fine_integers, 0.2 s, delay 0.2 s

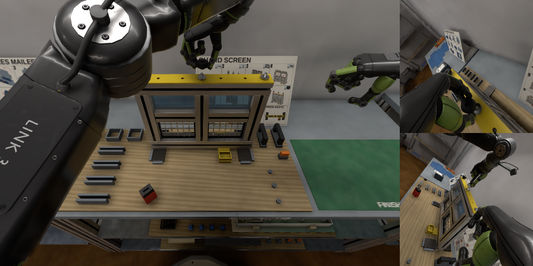R 463 -342 343, 12 32 -94, 32 88 35, 25, tips 16 19 106, 17 75 108, 6 44 74, -10 40 66, -22 39 59. L 568 -11 378, 0 0 -100, -31 -95 0, 25, tips 15 -27 124, 23 -67 125, 6 -67 125, -11 -42 56, -22 -42 51. Base. Head 0 49. Camera 102 -5 626, 66 0 -75, 0 -100 0
46318,-34211,34294,5331,29845,5327,2487,1627,1923,10648,1672,7457,10798,618,4363,7410,-997,4018,6579,-2157,3903,5936,56828,-1148,37807,-31035,4858,51,2523,1461,-2667,12419,2324,-6724,12550,569,-6657,12466,-1055,-4245,5591,-2209,-4210,5091,0,0,0,-5,8493

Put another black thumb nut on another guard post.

46342,-34087,34333,5330,29844,5317,2499,1619,1905,10653,1674,7463,10793,621,4369,7340,-1004,4035,6549,-2135,3905,5941,56987,-1123,37217,-31049,4697,-36,1025,1571,-3746,12124,2275,-6178,12454,651,-6306,12357,-1012,-4202,5641,-2146,-4141,5143,22,7,2,-7,8483
